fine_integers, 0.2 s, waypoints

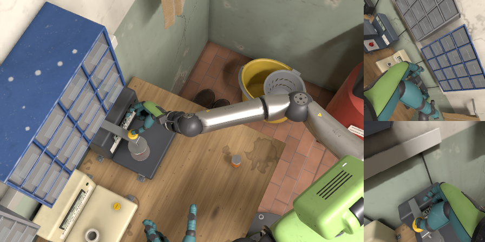R 590 345 1106, 9 81 -57, 99 -11 0, 31, tips 13 15 125, 15 78 125, 6 44 74, -10 40 66, -21 39 60. L 203 356 1453, 97 -21 -10, -16 -90 40, 96, tips 15 12 123, 21 -106 124, 4 -106 125, -13 -107 122, -28 -104 102. Camera 45 361 2440, 34 -12 -93, -41 -91 -4
59012,34541,110601,-17466,-15683,-9132,3107,1319,1480,12459,1520,7809,12548,625,4365,7417,-969,4023,6580,-2108,3878,5969,20294,35638,145312,20566,2011,17746,9600,1502,1195,12310,2112,-10563,12425,398,-10616,12531,-1258,-10692,12153,-2816,-10435,10223

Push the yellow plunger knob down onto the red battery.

58872,33624,113099,-17471,-15709,-9138,3407,1019,1180,12359,1520,8009,12548,623,4300,7348,-978,4042,6542,-2082,3871,5975,20292,35642,145324,20560,2012,17750,9600,1502,1195,12310,2112,-10563,12425,398,-10616,12531,-1257,-10692,12153,-2816,-10435,10223
